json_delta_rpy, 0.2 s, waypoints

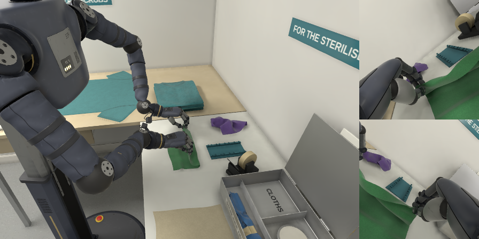R 471 111 940, 49 19 -85, 79 32 52, 0, tips 14 39 125, 21 50 125, 4 49 126, -12 47 122, -27 48 109. L 447 309 915, 52 4 -85, -85 -8 -52, 1, tips 16 -41 123, 21 -56 124, 4 -57 125, -13 -52 122, -28 -54 109. Base. Camera 496 -663 1611, -6 83 -56, 100 6 -1

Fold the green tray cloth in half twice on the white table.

{"right": {"position": {"x": -7.8, "y": -2.8, "z": -13.6}, "rotation": {"roll": 1.0, "pitch": -1.6, "yaw": 0.0}, "thumb": {"thumb_x": 1.1, "thumb_y": 12.3, "thumb_z": -4.0}, "index": {"index_x": -0.8, "index_y": -7.1, "index_z": -2.8}, "middle": {"middle_x": 0.4, "middle_y": -4.7, "middle_z": -2.2}, "ring": {"ring_x": 0.0, "ring_y": 0.7, "ring_z": -0.8}, "little": {"little_x": 0.0, "little_y": -0.1, "little_z": 0.0}}, "left": {"position": {"x": -3.1, "y": -2.0, "z": -7.0}, "rotation": {"roll": 0.2, "pitch": -1.5, "yaw": 0.0}, "grip": 0.00, "thumb": {"thumb_x": 0.2, "thumb_y": -2.4, "thumb_z": -1.0}, "index": {"index_x": -0.2, "index_y": 2.4, "index_z": -0.8}, "middle": {"middle_x": 0.0, "middle_y": -0.1, "middle_z": -0.3}, "little": {"little_x": 0.1, "little_y": 0.0, "little_z": 0.0}}, "base": {"forward": 0.1, "left": 0.0, "turn_left": 0.0}}
